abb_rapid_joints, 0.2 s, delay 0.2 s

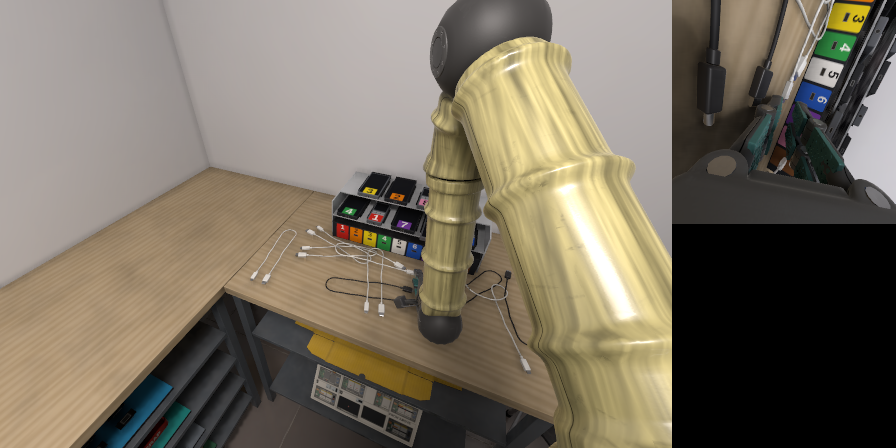R joints 126 -7 -1 133 10 70 98, 692 -233 28, 89 -13 -44, 43 -8 90, 17. Torso joints 586. Base. Head 1 38. Camera 137 1 648, 79 1 -61, 2 -100 0
MoveAbsJ [126.1,-7.3,-1.2,133.3,10.4,70.3,98.2], vmax, fine, tool0;
g_MoveTo 16.5;
Set_torso [586.3];
Set_base [0.0,0.0,0.0];
Set_head [1.0,37.6];

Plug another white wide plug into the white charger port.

MoveAbsJ [130.6,-5.0,0.1,135.3,9.7,62.5,95.8], vmax, fine, tool0;
g_MoveTo 16.1;
